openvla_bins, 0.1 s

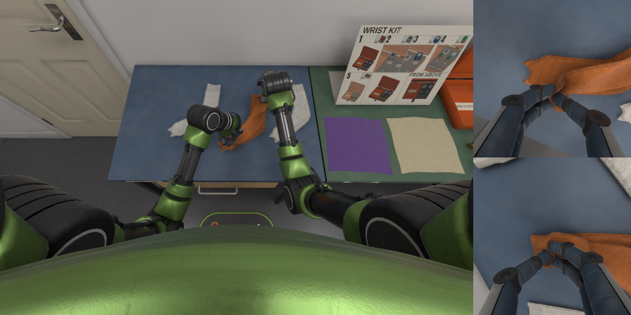R 117 -255 873, -4 18 98, -3 98 -19, 0, tips 0 -8 145, 12 3 146, -12 2 147. L -20 -69 798, 4 34 94, 87 -48 13, 0, tips 0 8 145, 12 -3 147, -12 -3 146. Base. Head 0 69. Camera 895, 0 -36 -93

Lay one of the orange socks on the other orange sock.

124 129 136 116 130 128 0 128 128 128 128 128 128 128 128 128 124 129 135 128 128 128 0 128 128 128 128 128 128 128 128 128 128 128 128 128 128
